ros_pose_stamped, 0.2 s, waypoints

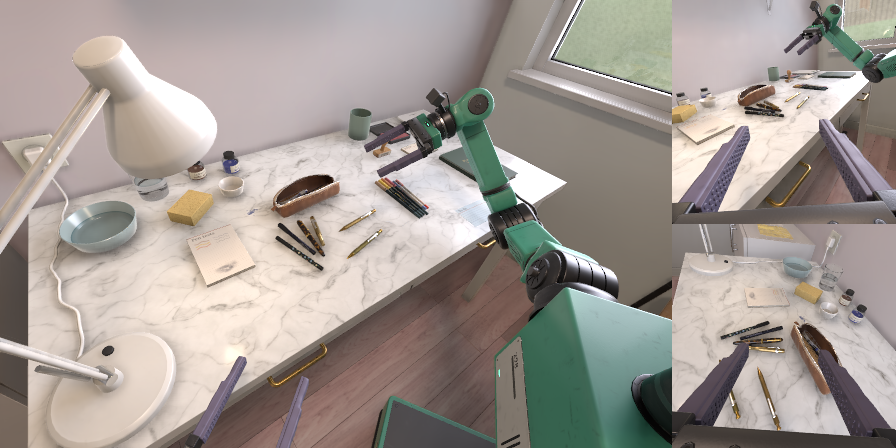R 442 -400 190, 73 47 -51, 59 -80 11, 80. L 446 76 107, 9 -99 -7, -100 -9 0, 80. Camera 341 197 539, 21 -70 -68, -93 -36 8
right_pose: {position: {x: 0.4417, y: -0.4004, z: 0.1899}, orientation: {x: -0.816, y: -0.297, z: -0.485, w: 0.109}}
right_gripper: {position: 0.0800}
left_pose: {position: {x: 0.4465, y: 0.0755, z: 0.1068}, orientation: {x: 0.541, y: -0.493, z: 0.502, w: 0.460}}
left_gripper: {position: 0.0800}

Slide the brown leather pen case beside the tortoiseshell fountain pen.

right_pose: {position: {x: 0.4677, y: -0.4245, z: 0.1657}, orientation: {x: -0.829, y: -0.323, z: -0.445, w: 0.099}}
left_pose: {position: {x: 0.4465, y: 0.0756, z: 0.1066}, orientation: {x: 0.540, y: -0.494, z: 0.503, w: 0.461}}
